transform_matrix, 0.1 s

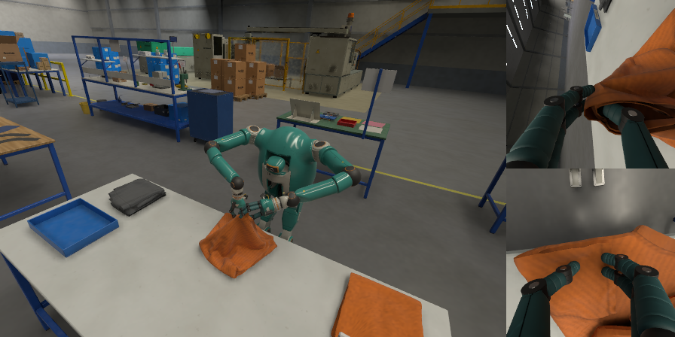R 457 -57 23, 1 6 -100, 3 100 6, 31, tips 0 -24 146, 12 23 147, -12 23 146. L 641 84 235, 62 -72 -30, -32 12 -94, 0, tips 0 7 146, 12 -2 147, -12 -3 147. Base. Camera 1376 554 909, -77 -45 -45, -52 85 5
right matrix: -0.999 0.034 0.006 0.457 0.034 0.997 0.064 -0.057 -0.004 0.065 -0.998 0.023; gripper: 0.031; thumb: 0.000 -0.024 0.146; index: 0.012 0.023 0.147; middle: -0.012 0.023 0.146
left matrix: -0.715 -0.317 0.623 0.641 -0.681 0.117 -0.723 0.084 0.156 -0.941 -0.299 0.235; gripper: 0.000; thumb: 0.000 0.007 0.146; index: 0.012 -0.002 0.147; middle: -0.012 -0.003 0.147
base: 0.000 0.000 0.000

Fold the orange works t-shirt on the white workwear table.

right matrix: -0.999 0.034 0.006 0.457 0.034 0.997 0.065 -0.057 -0.004 0.065 -0.998 0.020; thumb: 0.000 -0.025 0.146; index: 0.012 0.024 0.147; middle: -0.012 0.024 0.146
left matrix: -0.716 -0.316 0.623 0.641 -0.681 0.117 -0.723 0.084 0.156 -0.941 -0.299 0.235; thumb: 0.000 -0.025 0.125; index: 0.012 0.023 0.132; middle: -0.012 0.022 0.132
